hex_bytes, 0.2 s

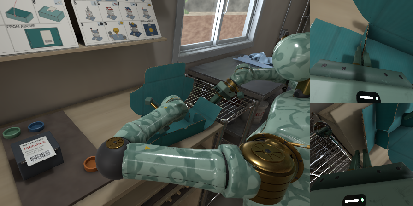R 296 452 849, -61 79 -5, -68 -55 -48, 10. L -1 492 673, -39 79 47, 75 -2 67, 2. Base. Camera 521, 2 47 88, 100 -5 0

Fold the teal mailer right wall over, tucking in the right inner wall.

7B39B17A27F88187478F47FB811805842817825FFF800800800
